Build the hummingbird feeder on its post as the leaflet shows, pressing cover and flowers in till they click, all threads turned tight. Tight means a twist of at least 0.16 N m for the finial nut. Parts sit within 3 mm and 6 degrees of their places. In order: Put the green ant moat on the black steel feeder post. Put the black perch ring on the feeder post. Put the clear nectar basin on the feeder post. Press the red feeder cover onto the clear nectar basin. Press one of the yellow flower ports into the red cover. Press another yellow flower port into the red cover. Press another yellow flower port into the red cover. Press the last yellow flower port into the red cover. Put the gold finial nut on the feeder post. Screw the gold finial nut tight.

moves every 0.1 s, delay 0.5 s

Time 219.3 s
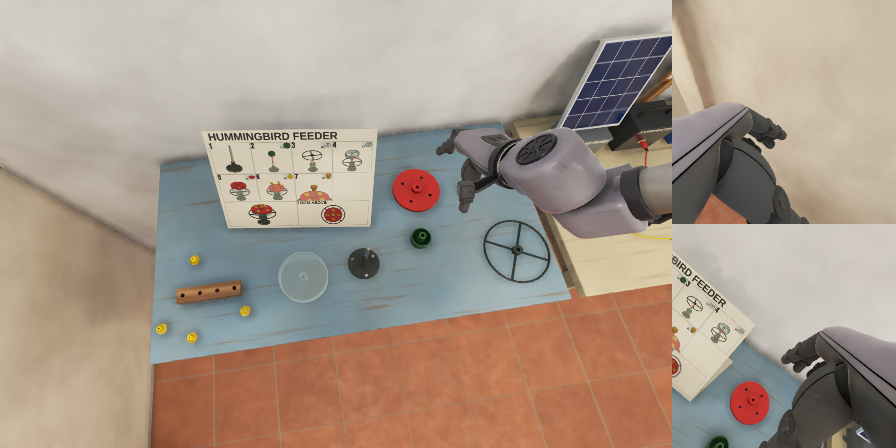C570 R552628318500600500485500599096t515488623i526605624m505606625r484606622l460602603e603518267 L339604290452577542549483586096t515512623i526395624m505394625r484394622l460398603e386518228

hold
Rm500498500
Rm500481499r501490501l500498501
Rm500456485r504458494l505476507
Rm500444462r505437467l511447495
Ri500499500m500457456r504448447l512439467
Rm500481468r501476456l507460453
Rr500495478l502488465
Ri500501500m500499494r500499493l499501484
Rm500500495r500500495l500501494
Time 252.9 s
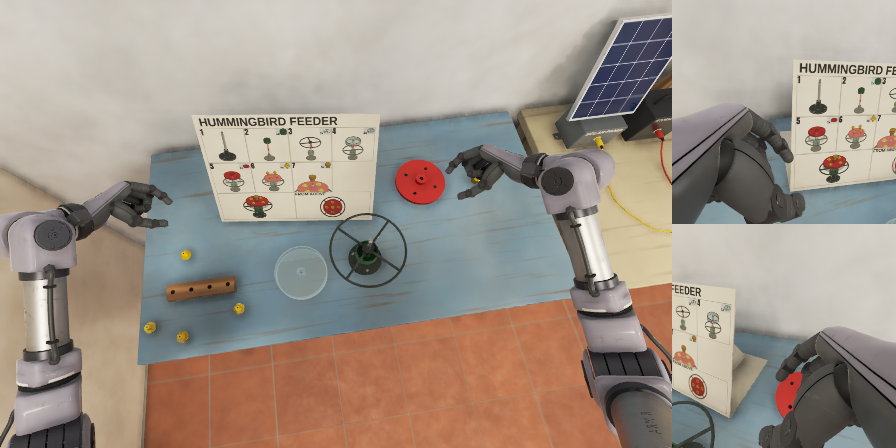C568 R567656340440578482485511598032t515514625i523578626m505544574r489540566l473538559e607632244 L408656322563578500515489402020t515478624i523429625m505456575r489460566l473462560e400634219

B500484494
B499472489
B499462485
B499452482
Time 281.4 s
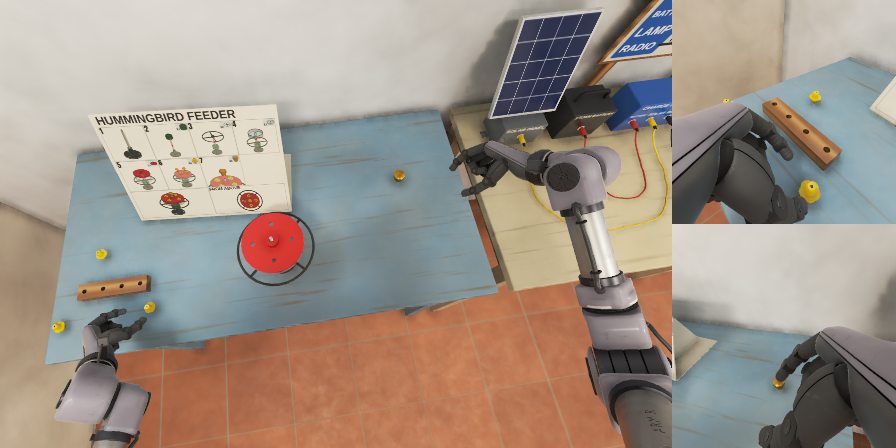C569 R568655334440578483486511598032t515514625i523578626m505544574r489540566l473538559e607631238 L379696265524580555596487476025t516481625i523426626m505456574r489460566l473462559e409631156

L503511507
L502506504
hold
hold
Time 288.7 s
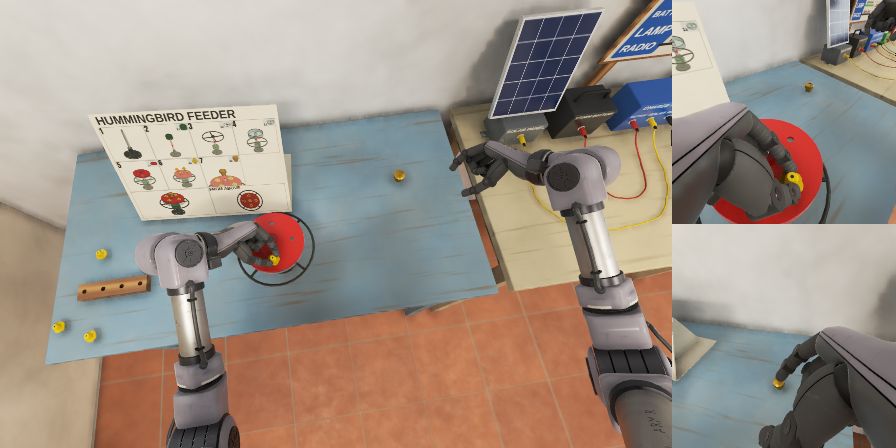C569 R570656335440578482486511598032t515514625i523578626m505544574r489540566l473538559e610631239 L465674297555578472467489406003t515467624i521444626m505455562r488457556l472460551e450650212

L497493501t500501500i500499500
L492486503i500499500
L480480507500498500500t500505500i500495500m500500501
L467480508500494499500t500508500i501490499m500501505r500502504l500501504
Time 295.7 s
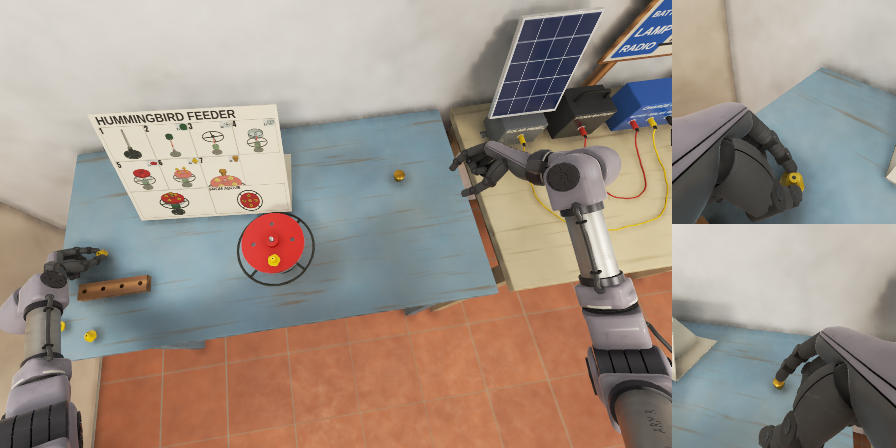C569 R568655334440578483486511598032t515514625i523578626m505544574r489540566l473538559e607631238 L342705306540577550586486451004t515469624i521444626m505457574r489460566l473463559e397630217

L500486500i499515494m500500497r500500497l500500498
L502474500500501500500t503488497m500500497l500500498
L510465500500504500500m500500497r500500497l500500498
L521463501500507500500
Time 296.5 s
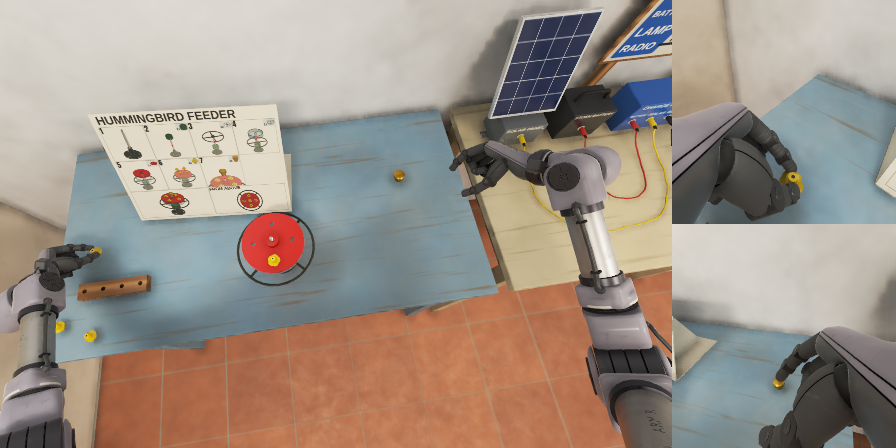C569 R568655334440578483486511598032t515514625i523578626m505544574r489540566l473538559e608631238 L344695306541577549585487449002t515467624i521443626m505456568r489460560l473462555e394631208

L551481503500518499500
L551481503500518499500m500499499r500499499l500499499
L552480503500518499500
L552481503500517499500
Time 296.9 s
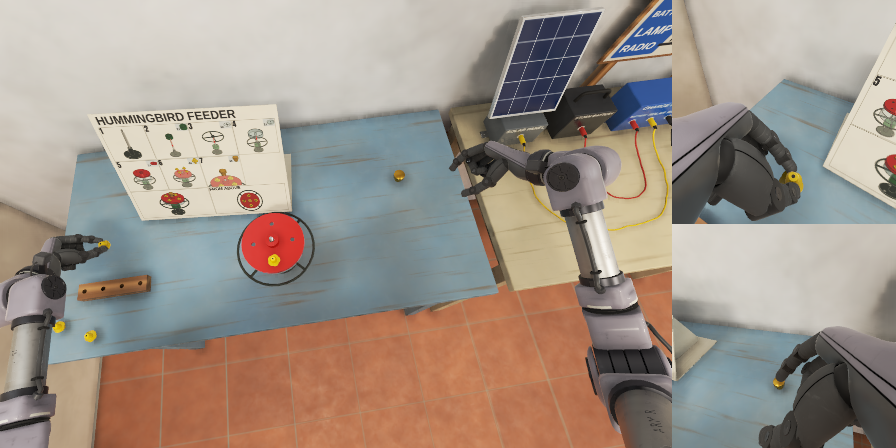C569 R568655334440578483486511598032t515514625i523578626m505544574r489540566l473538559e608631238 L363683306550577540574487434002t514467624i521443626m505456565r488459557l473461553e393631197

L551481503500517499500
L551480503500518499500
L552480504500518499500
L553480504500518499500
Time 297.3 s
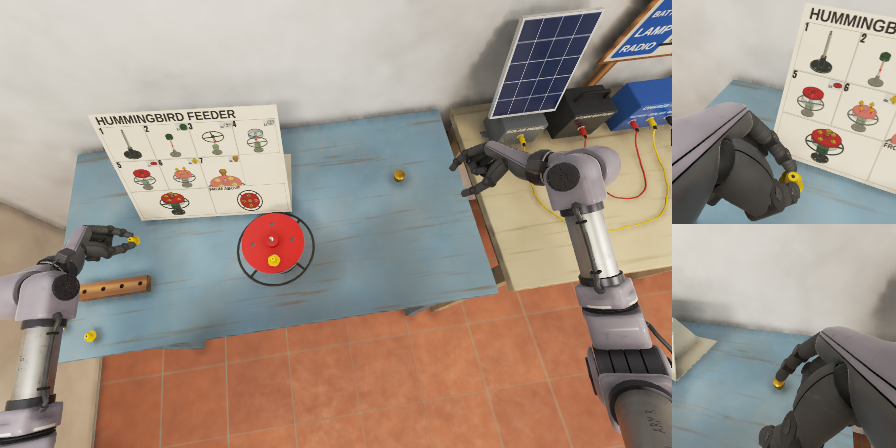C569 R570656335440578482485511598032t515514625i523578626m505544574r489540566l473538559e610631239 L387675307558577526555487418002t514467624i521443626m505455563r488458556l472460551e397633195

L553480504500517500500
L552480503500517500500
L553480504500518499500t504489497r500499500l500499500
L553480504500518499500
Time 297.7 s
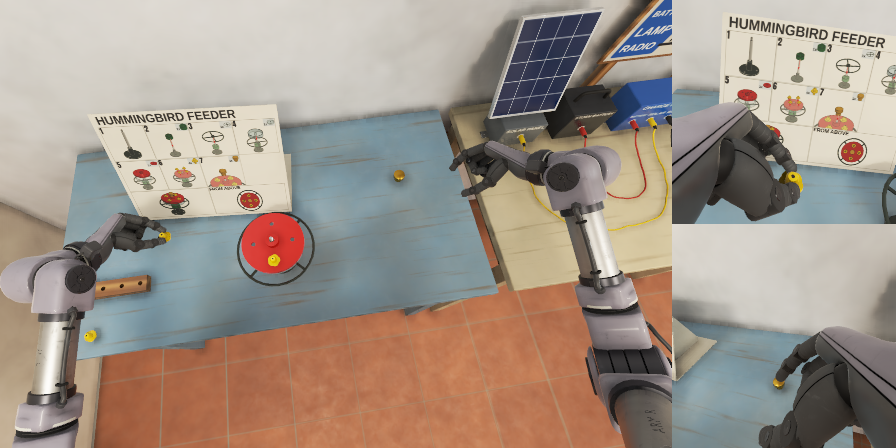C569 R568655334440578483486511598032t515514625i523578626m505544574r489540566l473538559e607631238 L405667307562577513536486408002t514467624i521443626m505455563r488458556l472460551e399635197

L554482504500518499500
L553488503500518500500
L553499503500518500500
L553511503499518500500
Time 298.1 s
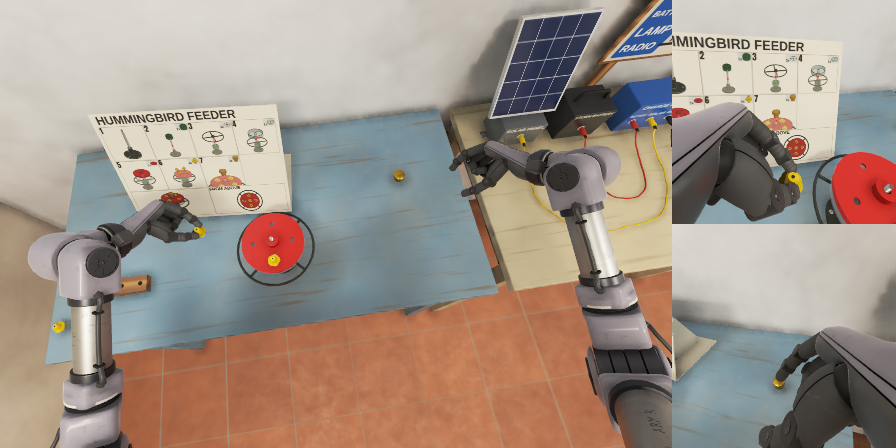C569 R568655334440578483486511598032t515514625i523578626m505544574r489540566l473538559e607631238 L427659307564577497512486402002t514467624i521444625m505455563r488458556l472460551e411642205

L549522503499518500500
L544528503500517500500
L529527502500511500500
L516524500500506500500
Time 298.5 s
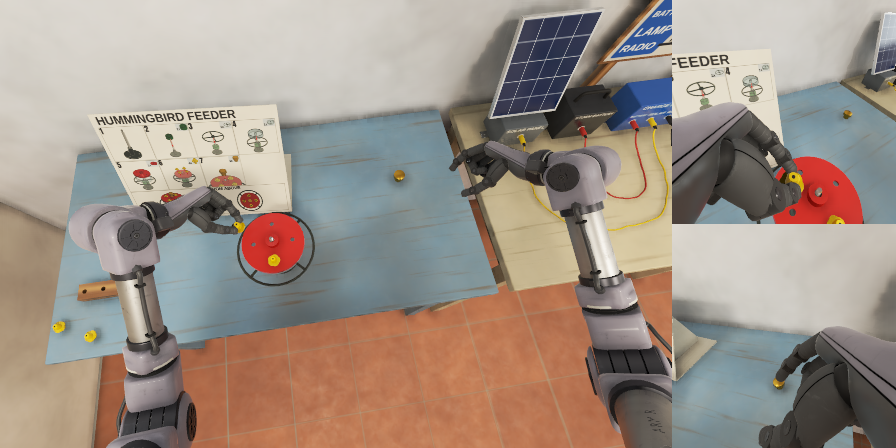C569 R568655334440578483486511598032t515514625i523578626m505544574r489540566l473538559e607631238 L453653308560577479482487402002t515467624i521444625m505455563r488457556l472459551e437646222

L506514500
hold
hold
hold
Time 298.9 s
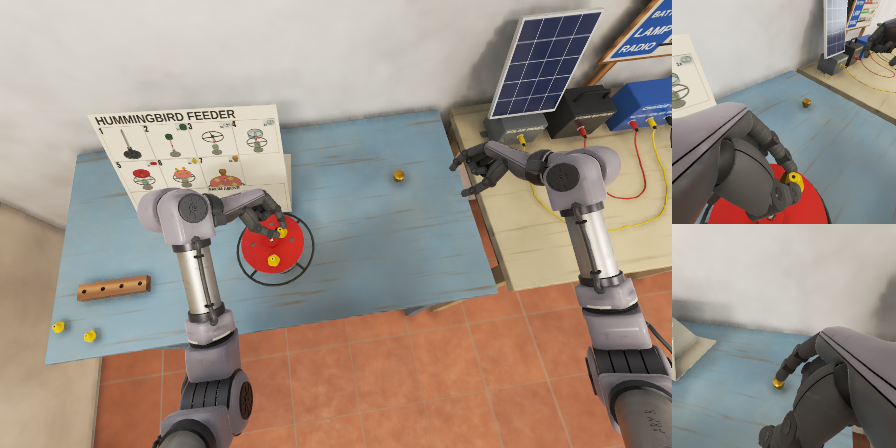C569 R570656335440578482486511598032t515514625i523578626m505544574r489540566l473538559e610631239 L472663309554577466462486409002t515467624i521444625m505455563r488457556l472459551e455645229

L500504501501500499500
L500508501502500497500
L499510501
L499510500
L500510500
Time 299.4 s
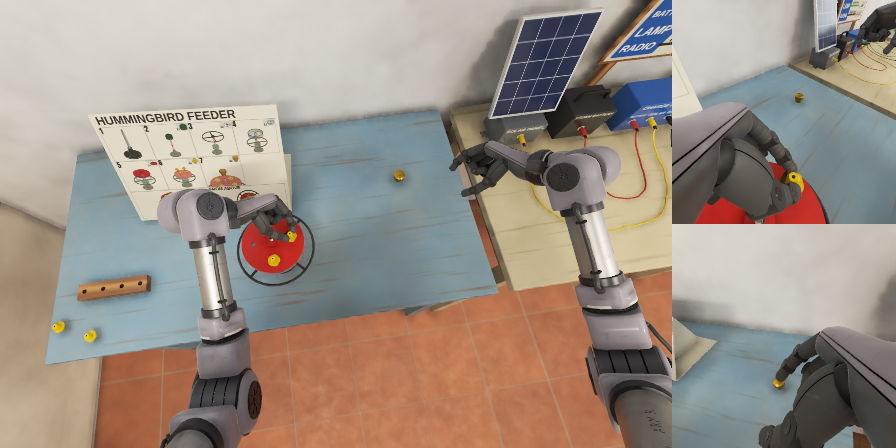C569 R568655334440578483486511598032t515514625i523578626m505544574r489540566l473538559e607631238 L473668309553577464459486410002t515467624i521444625m505455563r488457556l472459551e456644228

L501510500
L500510499
L500509498
L499510497
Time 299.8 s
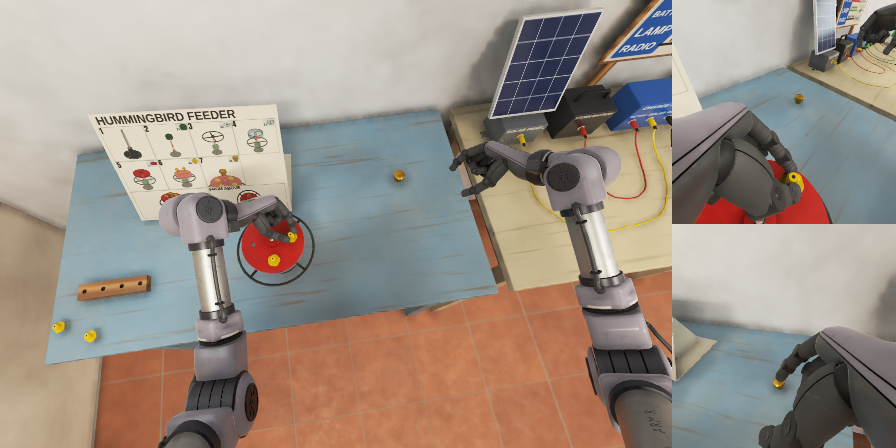C569 R568655334440578483486511598032t515514625i523578626m505544574r489540566l473538559e607631238 L473671309555576465458489410002t515467624i521444625m505455563r488457556l472459551e454645227

L499512495t501487496
L499512495
L499511495
L499506496
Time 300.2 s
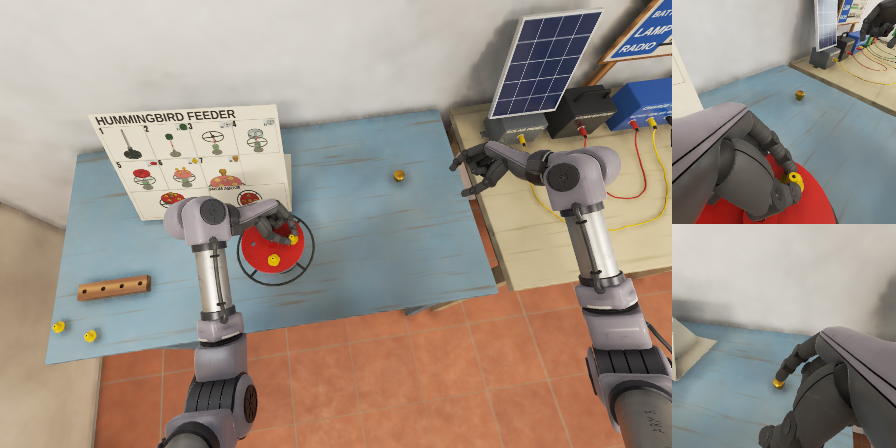C569 R568655334440578483486511598032t515514625i523578626m505544574r489540566l473538559e607631238 L473675309555576465458489410003t516468624i521445625m505455563r488457556l472459551e454645226

L499501497
L500497499
L500494500
hold
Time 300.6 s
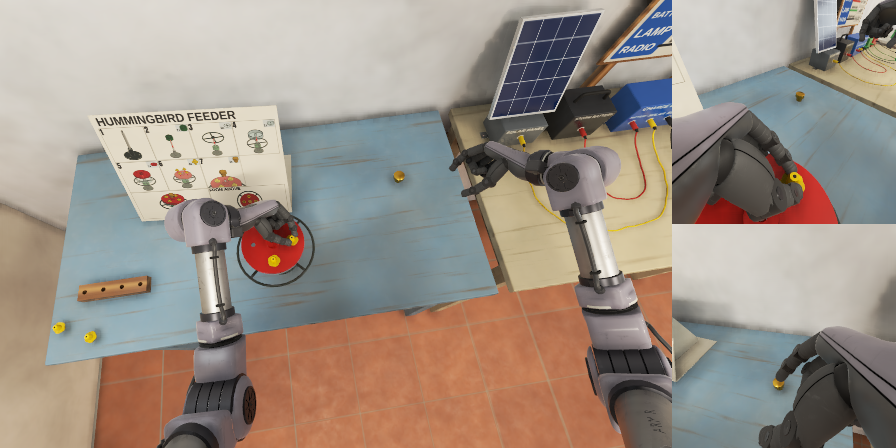C569 R568658337440578483486511598032t515514625i523578626m505544574r489540566l473538559e607634240 L472678312556576466458490410003t517468624i521446625m505455563r488457556l472459551e453648229

L500497501501500500500
hold
hold
hold
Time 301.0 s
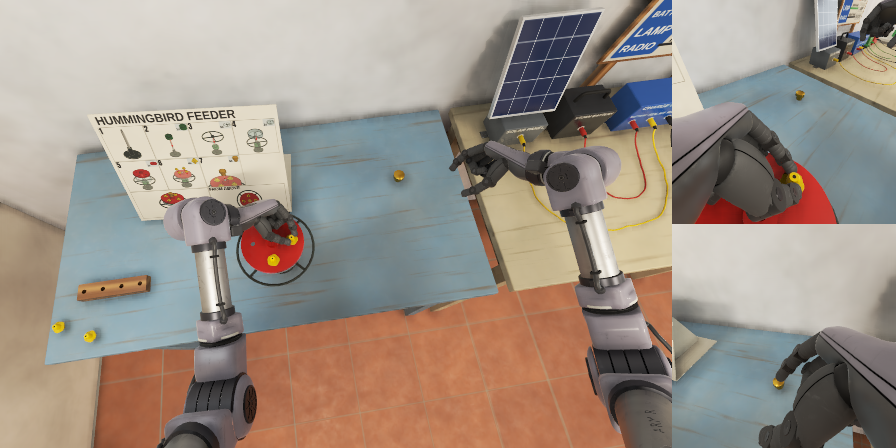C569 R570656335440578482486511598032t515514625i523578626m505544574r489540566l473538559e610631239 L475675310555576465459489410003t515468624i521445625m505455563r488457556l472459551e456645227

hold
hold
Lt504486496
hold
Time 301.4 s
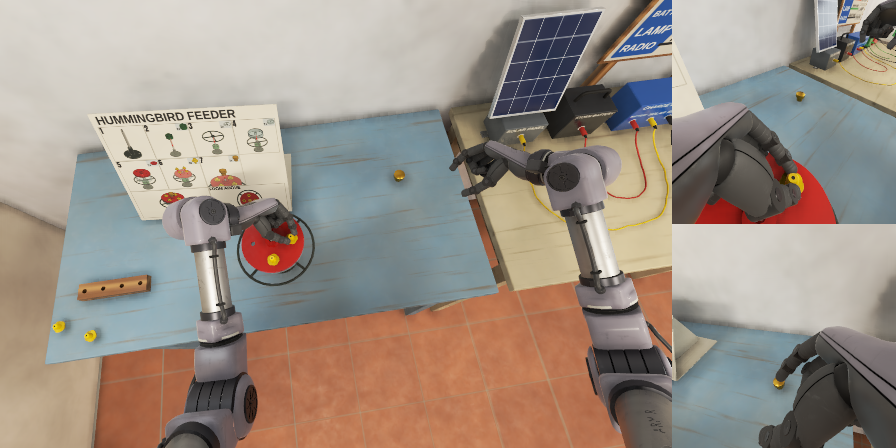C569 R568655334440578483486511598032t515514625i523578626m505544574r489540566l473538559e608631238 L473673309555576466458489410003t514468624i521445625m505455563r488457556l472459551e454645227

hold
L500501501t502493498i499506497
L500503500t499500500i500499500
L500503500
L500501500t500501500
L497494502t500501500i500500499
L492486503t500502500i500499500
L481480504500497500500t500505500i500495500m500500501
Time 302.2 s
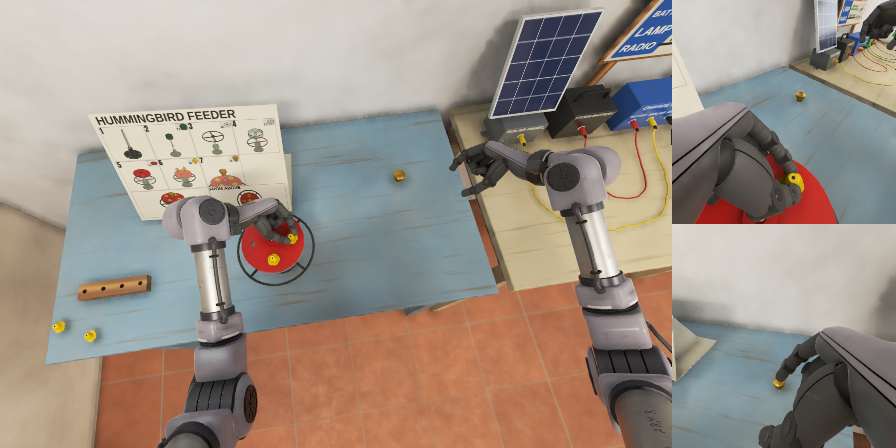C569 R568655334440578483486511598032t515514625i523578626m505544574r489540566l473538559e608631238 L473674309555576466458489410003t515468624i521445625m505455563r488457556l472459551e454645227

L469480502499493500500t500508500i501489501m500501505r500502504l500502504
L461489492499488500500t500508500i501488500m500502507r500503506l500501504
L460502481499484500500t501505500m500502508r500503507l500501504
L461508475499482500500t501501500m500500506r500501506l500501504
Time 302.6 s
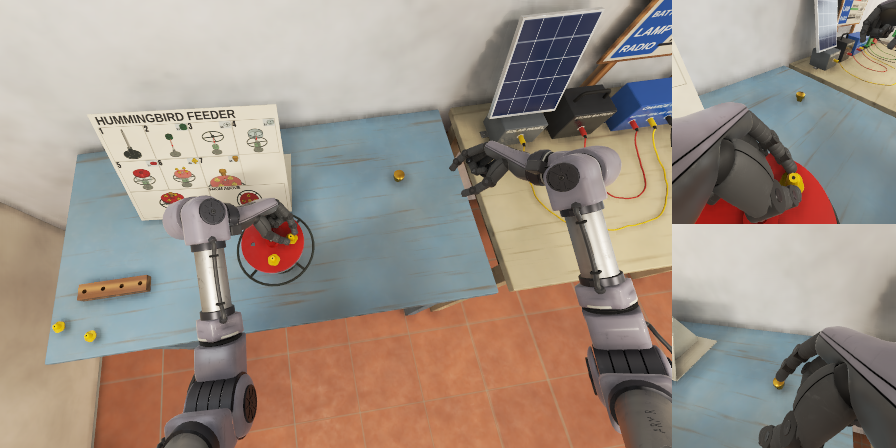C569 R568655334440578483486511598032t515514625i523578626m505544574r489540566l473538559e607631238 L472673309555576466458489410006t514470624i521443625m505455563r488457556l472459551e454645227

L460509475500482501500m500499504r500500504l500501504
L459509476500482501500l500501503
L460508477499482500500r500500501l500501502
L460508476499481500500m500500501r500500501
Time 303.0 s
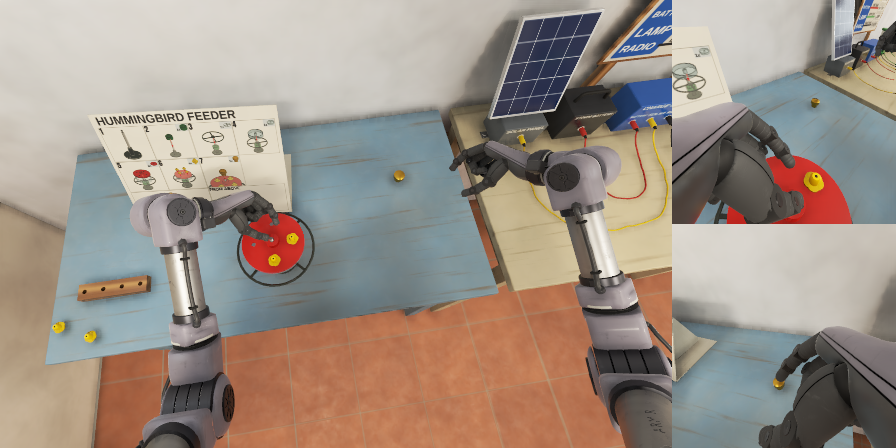C569 R570656335440578483485511598032t515514625i523578626m505544574r489540566l473538559e610631239 L460666309559576473471489405018t514478624i522432625m505457568r489459560l473461555e442647220

L461509476500482500500
L461509476500482500500
L461509477499481501500
L460509477499481501500
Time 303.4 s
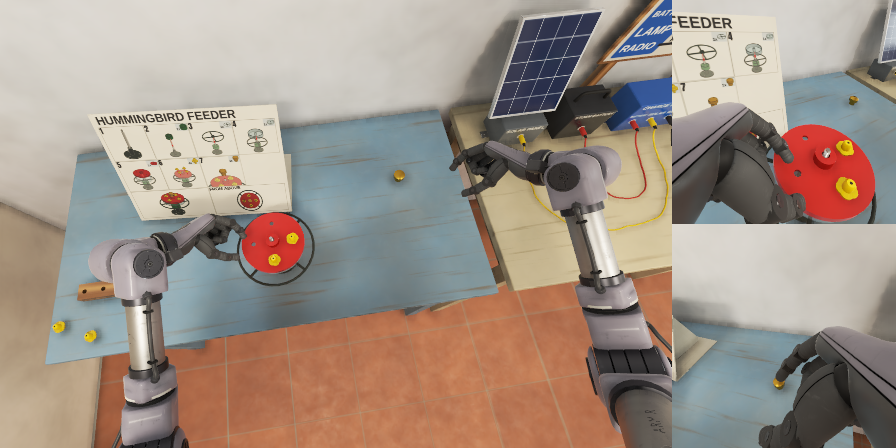C569 R568655334440578483486511598032t515514625i523578626m505544574r489540566l473538559e608631238 L443669300563577487495488401020t515478624i523430625m505456573r489460565l473462559e427648204

L461510476500482500500
L462510476500482501500
L462511477500481501500
L462511477500481501500
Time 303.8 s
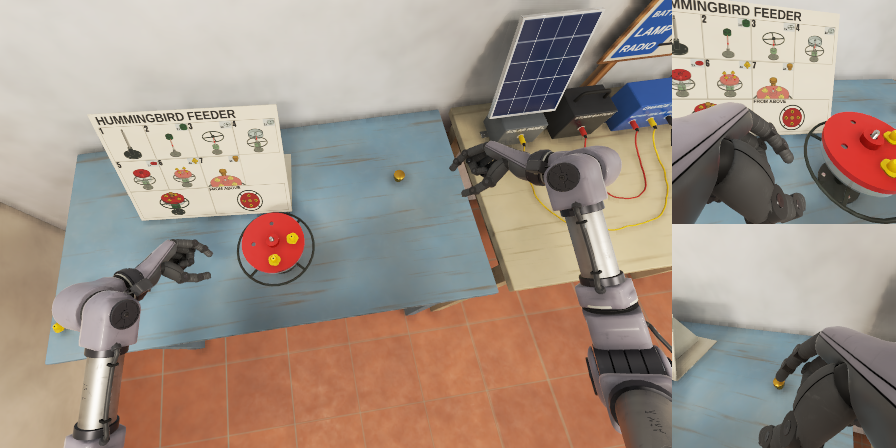C569 R568655334440578483486511598032t515514625i523578626m505544574r489540566l473538559e608631238 L423673289564577506526487404020t515478624i523430625m505456574r489460566l473463559e405638178

L461512476499481501500
L462513477499482500500
L463513478500482500500
L464513478500481501500
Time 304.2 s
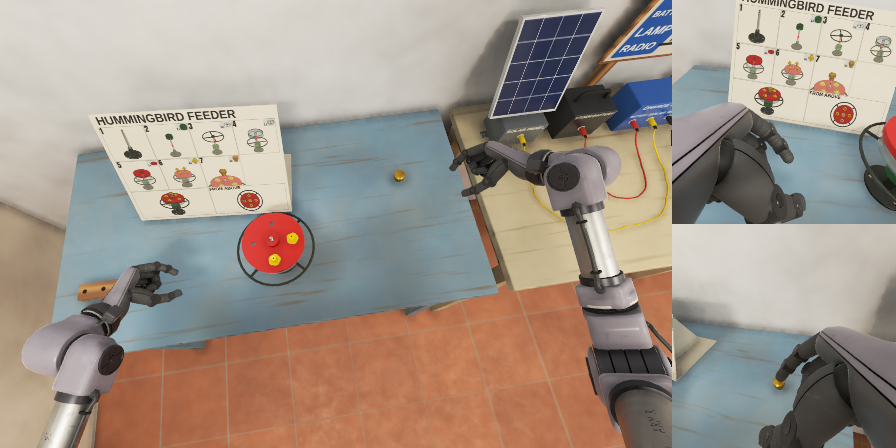C569 R568655334440578483486511598032t515514625i523578626m505544574r489540566l473538559e608631238 L406677279559578523551486415020t515478624i523430625m505456574r489460566l473463559e394624164

L464512479499482501500
L464513479500482501500
L463513479500481501500
L465513478500481500500
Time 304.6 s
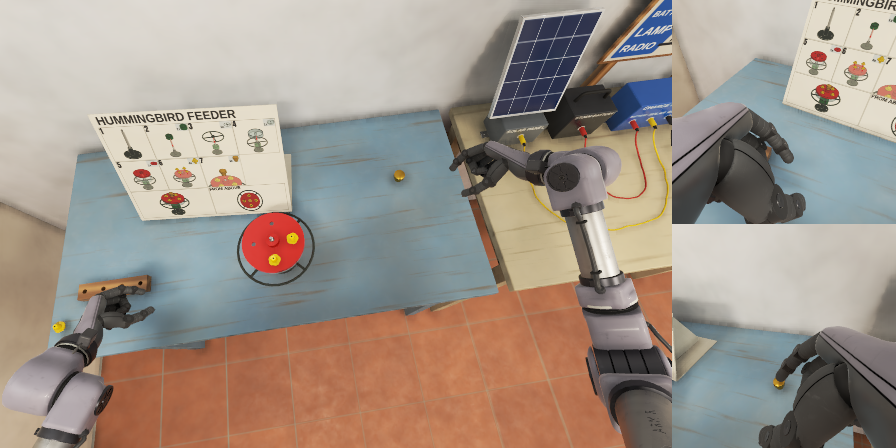C569 R568655334440578483486511598032t515514625i523578626m505544574r489540566l473538559e608631238 L391682271551578535570486430020t515478624i523430625m505456574r489460566l473463560e389616158

L465512479500482500500
L465511480500483501500
L465511480499483501500
L472509483499485500500
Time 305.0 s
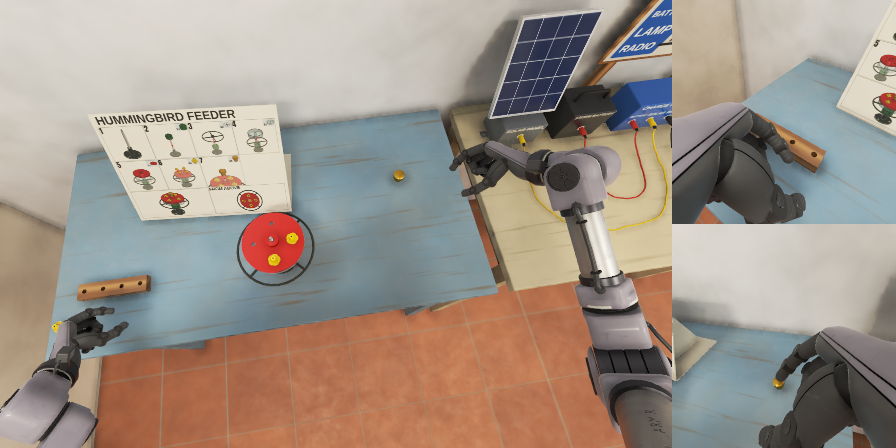C569 R568655334440578483486511598032t515514625i523578626m505544574r489540566l473538559e607631238 L374687262539579547586487451020t515478624i523430625m505456574r489460566l473463560e387610155

L479507488500489500500
L489504494500494501500
hold
L500500500
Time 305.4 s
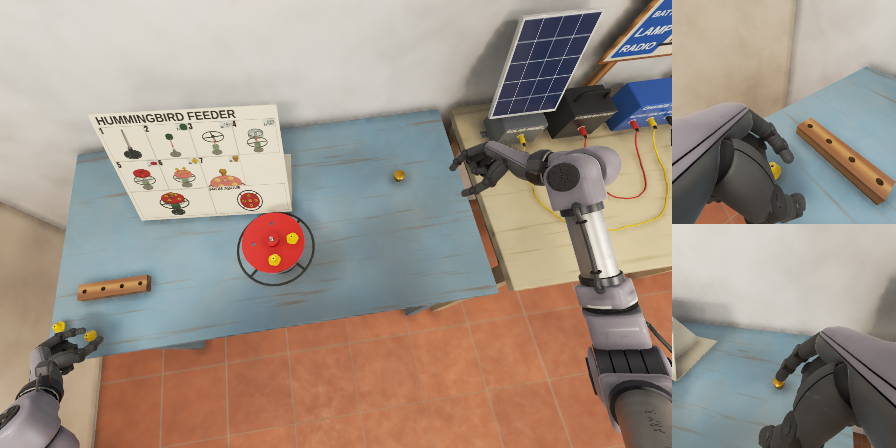C569 R568655334440578483486511598032t515514625i523578626m505544574r489540566l473538559e608631238 L358692253524580556596487476020t515478624i523430625m505456574r489460566l473463560e386608154

hold
L500501500
L501507505
L502513510
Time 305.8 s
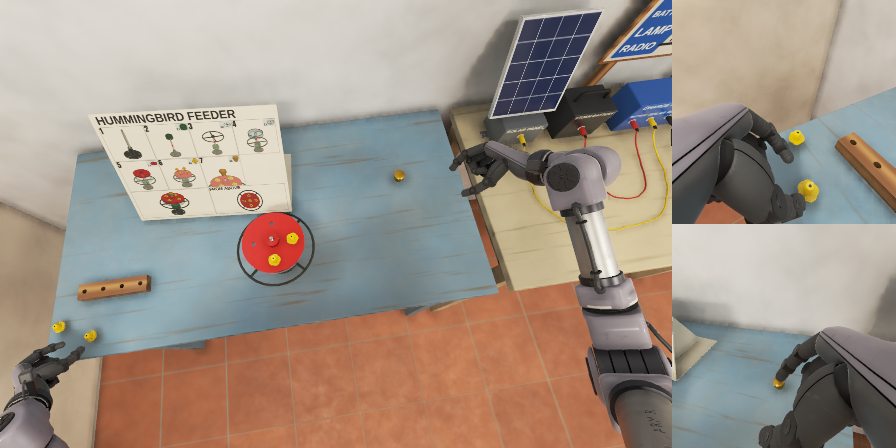C569 R568655334440578483486511598032t515514625i523578626m505544574r489540566l473538559e608631238 L348695248515580558599487492020t515478624i523430625m505456574r489460566l473463560e387609154

L504516512
L503515511
L502513509
L502510508
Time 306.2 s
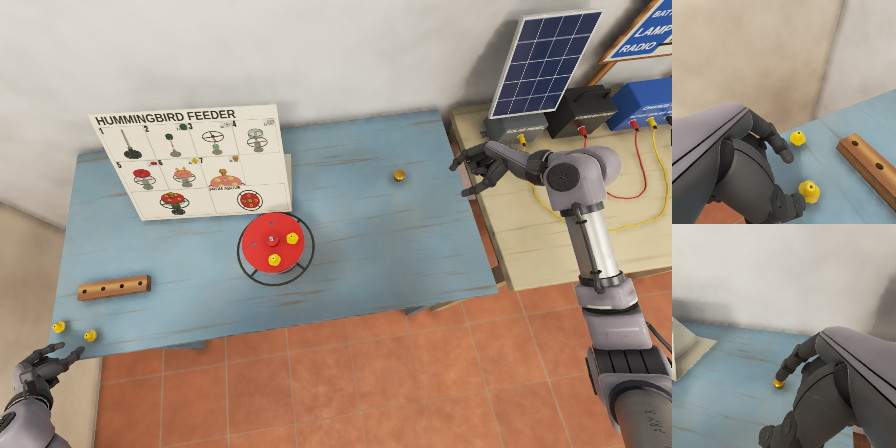C569 R568655334440578483486511598032t515514625i523578626m505544574r489540566l473538559e608631238 L348696248514580558599488493020t515478624i523430625m505456574r489460566l473463560e387610154

L501506504
hold
hold
hold
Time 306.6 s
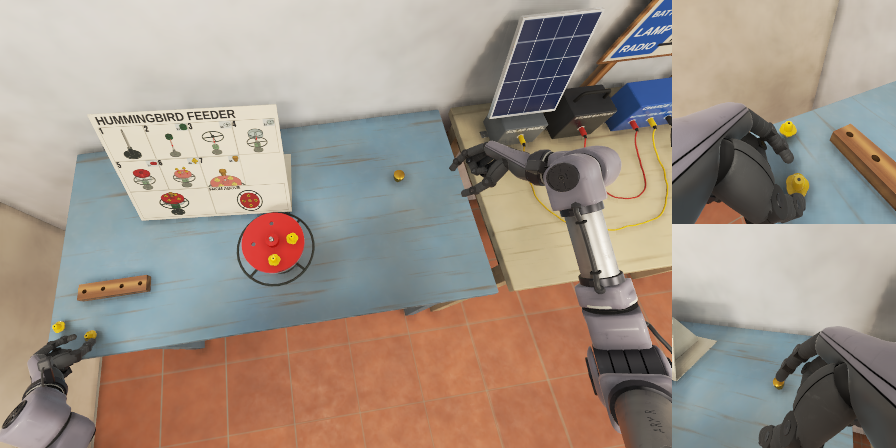C569 R568655334440578483486511598032t515514625i523578626m505544574r489540566l473538559e607631238 L349703253514580558599488493020t515478624i523430625m505456574r489460566l473463560e396623158

Lt500498500
Lt500495500i500503500
hold
Lt500496500i500503500
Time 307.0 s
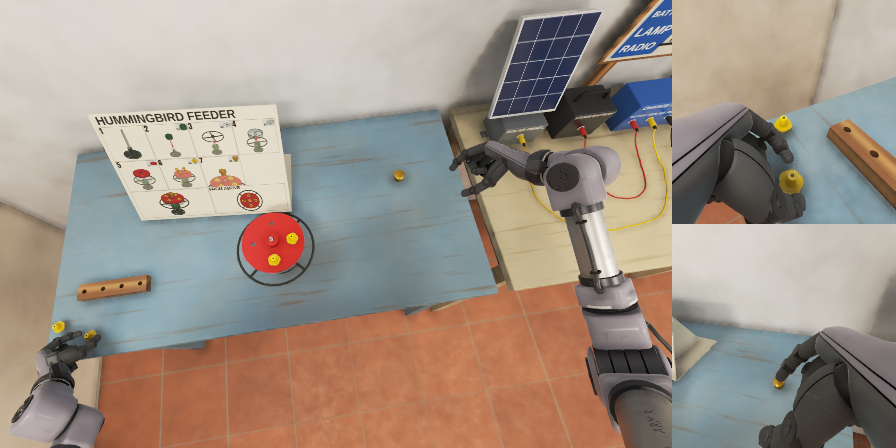C569 R568655334440578483486511598032t515514625i523578626m505544574r489540566l473538559e607631238 L350705254514580558599488493020t515478624i523430625m505456574r489460566l473463560e398625160

Lt500496500i500503500
Lt500496500i500503500
Lt500496500i500503500
Lt500496500i500503500
Lt500496500i500503500
Lt500496500i500504500
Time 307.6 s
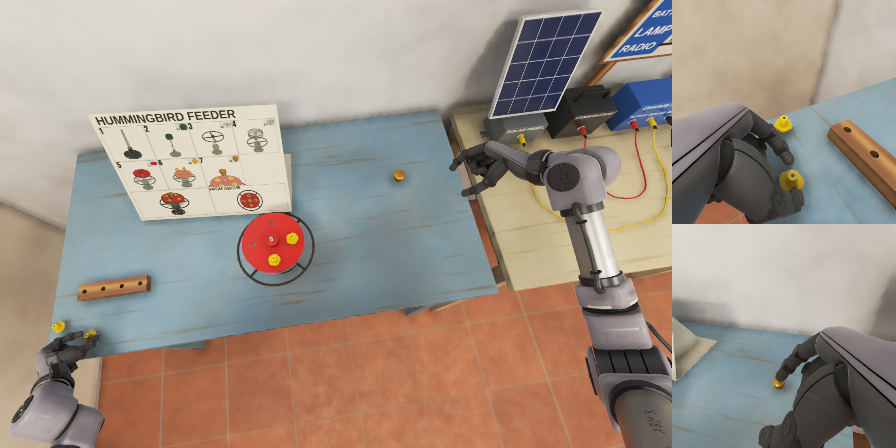C569 R568655334440578483486511598032t515514625i523578626m505544574r489540566l473538559e607631238 L350705254514580558599488493014t515473624i522433625m505456574r489460566l473463560e398625160

Lt500496500i500504500
Lt500496500i500504500
Lt500498499i500501499
Lt500493498i499506498m500500499r500500499l500500499
